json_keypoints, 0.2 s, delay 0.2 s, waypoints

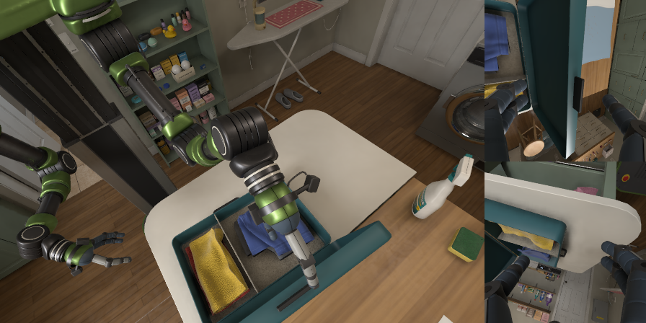R 399 -116 165, 19 68 -70, -94 -7 -32, 100, tips 0 -59 146, 12 57 147, -12 58 147. L 805 246 453, 45 -8 -89, 87 -18 46, 104, tips 0 61 146, 12 -60 147, -12 -60 147. Base. Camera 872 154 895, -53 27 -81, 60 79 -13
{"right": {"points": [376.4, -197.8, 249.3, 455.3, -111.2, 184.0, 342.5, -120.1, 145.4], "thumb": [0.0, -59.1, 145.7], "index": [11.5, 57.3, 146.9], "middle": [-11.5, 57.6, 146.9]}, "left": {"points": [750.3, 255.6, 559.9, 858.7, 234.7, 482.0, 750.8, 257.7, 424.8], "thumb": [0.0, 61.4, 145.5], "index": [11.5, -60.3, 146.6], "middle": [-11.5, -59.8, 146.7]}, "base": [0.0, 0.0, 0.000]}

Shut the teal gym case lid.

{"right": {"points": [373.8, -200.1, 247.7, 453.7, -114.3, 182.7, 340.8, -121.6, 144.1], "thumb": [0.0, -59.6, 145.5], "index": [11.5, 57.7, 146.8], "middle": [-11.5, 57.6, 146.8]}, "left": {"points": [757.0, 257.7, 563.4, 866.3, 238.3, 486.5, 758.7, 257.4, 428.4], "thumb": [0.0, 61.6, 145.5], "index": [11.5, -60.1, 146.2], "middle": [-11.5, -60.2, 146.6]}, "base": [0.0, 0.6, 0.000]}
